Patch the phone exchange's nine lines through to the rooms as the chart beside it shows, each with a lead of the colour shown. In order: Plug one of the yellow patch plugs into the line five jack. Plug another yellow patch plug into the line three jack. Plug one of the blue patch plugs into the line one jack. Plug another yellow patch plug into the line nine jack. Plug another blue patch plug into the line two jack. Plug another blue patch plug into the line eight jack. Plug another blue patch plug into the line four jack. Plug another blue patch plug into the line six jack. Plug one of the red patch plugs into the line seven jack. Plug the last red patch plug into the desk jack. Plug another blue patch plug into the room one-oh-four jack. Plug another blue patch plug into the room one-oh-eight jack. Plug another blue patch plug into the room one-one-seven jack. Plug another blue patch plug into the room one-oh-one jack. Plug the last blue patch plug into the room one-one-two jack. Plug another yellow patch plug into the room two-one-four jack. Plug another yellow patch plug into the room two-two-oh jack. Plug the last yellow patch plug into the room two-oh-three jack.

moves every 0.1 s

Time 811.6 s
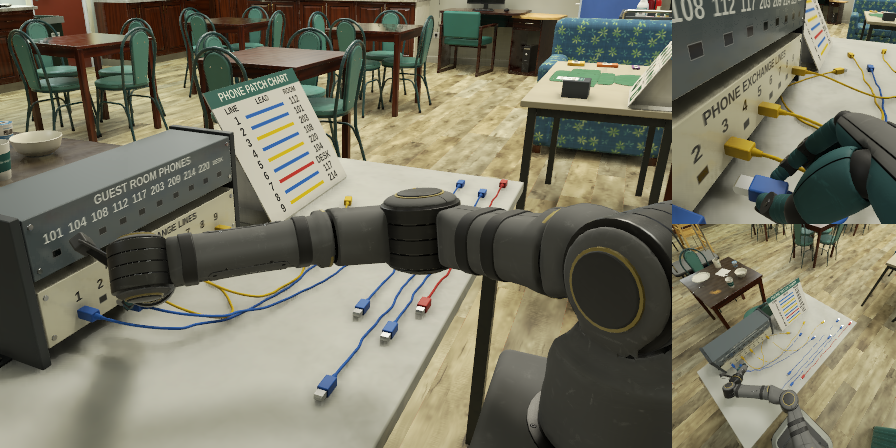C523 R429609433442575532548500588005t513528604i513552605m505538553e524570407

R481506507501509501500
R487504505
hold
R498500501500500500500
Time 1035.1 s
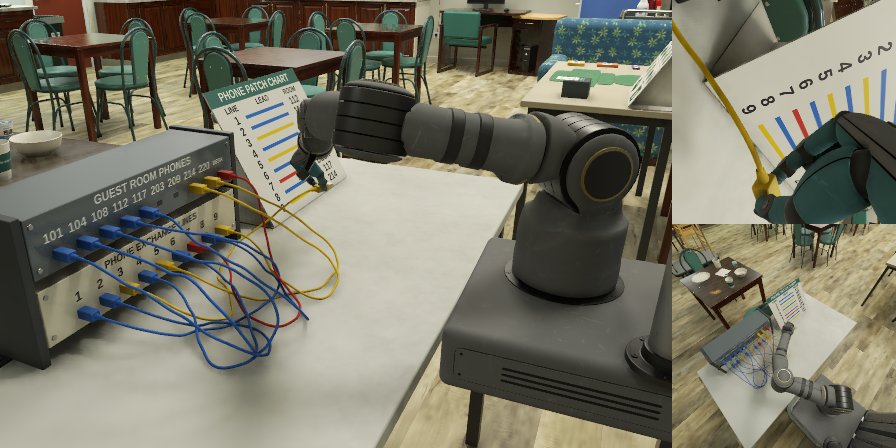C523 R490599531537584539429499570005t513526604i514550606m505537553e512540422

R506470474500476499500e524443486
R503473471500476499500e525451485
R500477468500475499500e525460483
R498480466500475499500
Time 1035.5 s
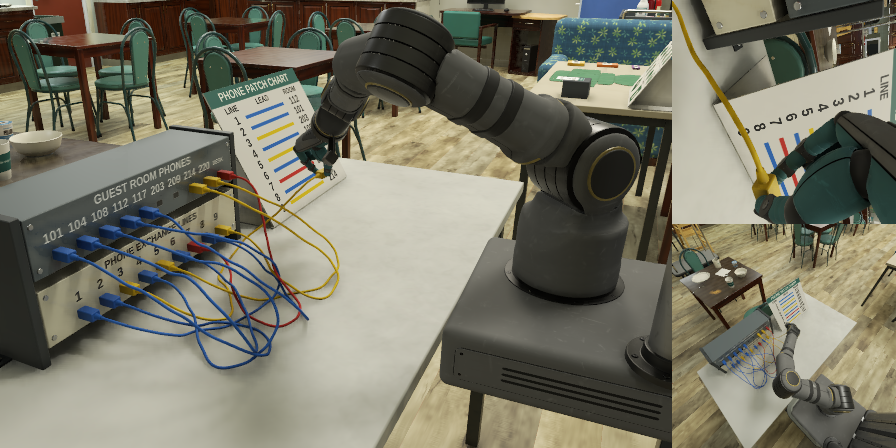C523 R491589522526584548412499548005t513526604i514550606m505537552e520523417

R497483464500475499500t503510497
R495486463500476500500
R494488463500476500500
R492489463500476500500
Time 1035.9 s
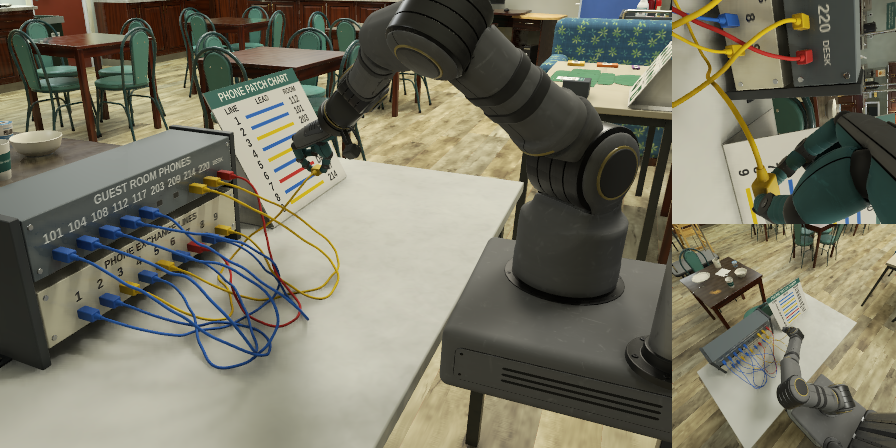C523 R489584510512584553402500522005t514526604i514550606m505537552e527515411

R490490464500475500500
R489491464499475500500
R487492465499476500500
R486492465500476500500
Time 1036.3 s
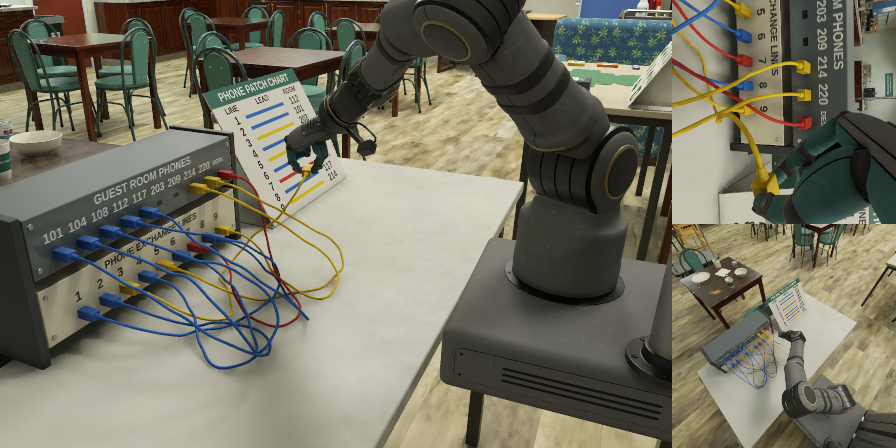C523 R485581497496584554400500494005t514526604i514550606m505537552e533510407

R484494465500476500500t500510497
R482495466500476500500e508495496
R480497467499476500500
R478498469499475500500
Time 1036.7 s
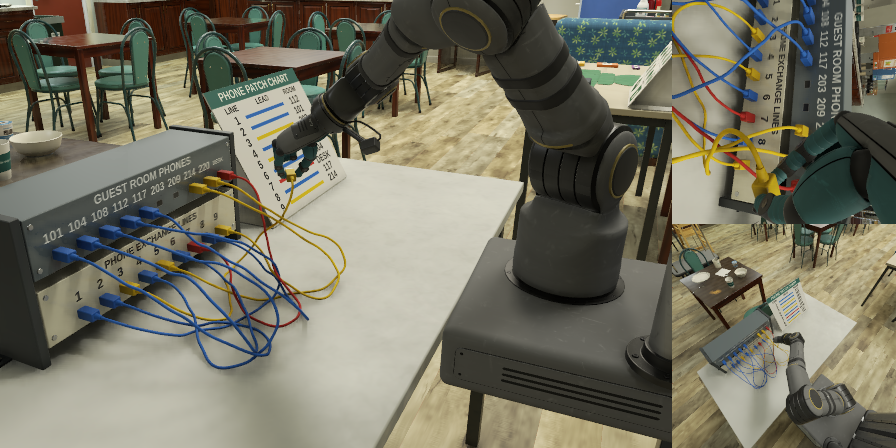C523 R479579486482584552406500467005t514526604i514550606m505537552e537508405

R477499470500475500500
R476499471500476500500
R475500471500476500500
R475500472499476500500
